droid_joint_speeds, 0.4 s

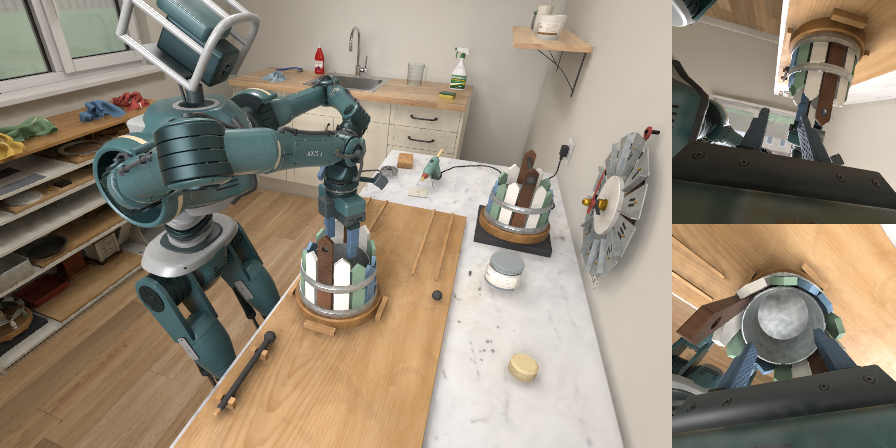R joints 120 24 -112 107 114 -75 22, 407 -65 1037, 1 0 -100, 79 -62 1, 78. L joints 113 77 -110 134 143 -42 124, 315 105 1102, -1 -88 -47, 100 0 -1, 40. Torso joints 402. Base. Camera 637 -705 1501, -30 80 -53, 93 36 2

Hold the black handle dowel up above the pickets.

[0.33, 0.43, 0.24, 0.05, 0.30, -0.45, -0.44, 0.65, 0.01, -0.01, 0.01, 0.00, 0.00, 0.00, 0.02, 0.64, -0.004, 0.000, 0.000, 0.000]
